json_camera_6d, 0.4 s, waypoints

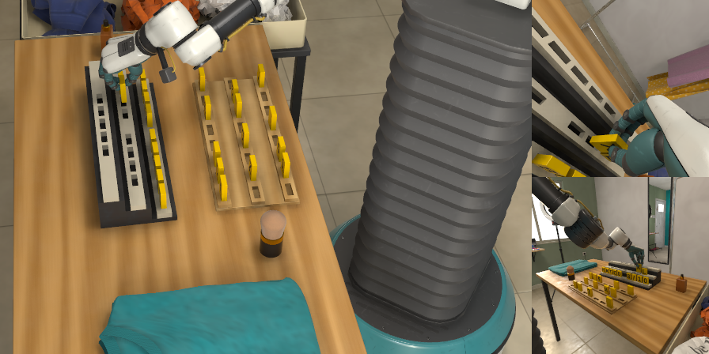R -306 -202 1881, -13 39 91, -98 8 -17, 6, tips 15 35 124, 24 56 125, 6 56 125, -10 42 56, -22 42 51. Base. Camera 1322, 6 -70 -71
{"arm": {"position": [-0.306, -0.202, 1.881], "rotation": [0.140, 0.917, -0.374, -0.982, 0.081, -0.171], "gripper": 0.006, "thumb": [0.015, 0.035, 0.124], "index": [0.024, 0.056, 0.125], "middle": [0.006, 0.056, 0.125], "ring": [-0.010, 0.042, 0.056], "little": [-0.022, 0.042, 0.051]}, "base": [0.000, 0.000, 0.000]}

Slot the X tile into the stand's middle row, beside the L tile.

{"arm": {"position": [-0.306, -0.195, 1.888], "rotation": [0.139, 0.921, -0.364, -0.979, 0.071, -0.193], "gripper": 0.000, "thumb": [0.015, 0.046, 0.121], "index": [0.023, 0.050, 0.122], "middle": [0.005, 0.051, 0.122], "ring": [-0.011, 0.042, 0.056], "little": [-0.022, 0.042, 0.050]}, "base": [0.000, 0.000, 0.000]}
